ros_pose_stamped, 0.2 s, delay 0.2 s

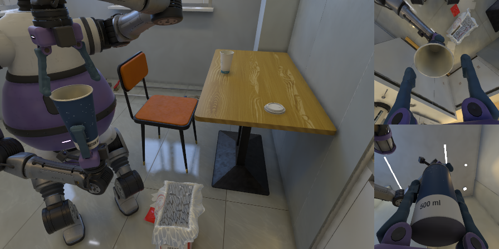R 440 10 956, 0 0 100, 94 -34 0, 71. L 441 16 1062, 3 0 -100, -26 97 -1, 100. Camera 983 -32 1261, -69 47 -55, 56 83 0
right_pose: {position: {x: 0.4403, y: 0.0098, z: 0.9562}, orientation: {x: 0.000, y: 0.000, z: -0.819, w: 0.573}}
right_gripper: {position: 0.0706}
left_pose: {position: {x: 0.4412, y: 0.0158, z: 1.0624}, orientation: {x: -0.129, y: 0.992, z: -0.003, w: 0.013}}
left_gripper: {position: 0.0997}

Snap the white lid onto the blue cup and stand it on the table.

right_pose: {position: {x: 0.4402, y: 0.0101, z: 0.9563}, orientation: {x: 0.001, y: -0.001, z: -0.820, w: 0.573}}
right_gripper: {position: 0.0699}
left_pose: {position: {x: 0.4388, y: 0.1049, z: 1.0644}, orientation: {x: -0.134, y: 0.991, z: 0.000, w: 0.016}}
left_gripper: {position: 0.1000}
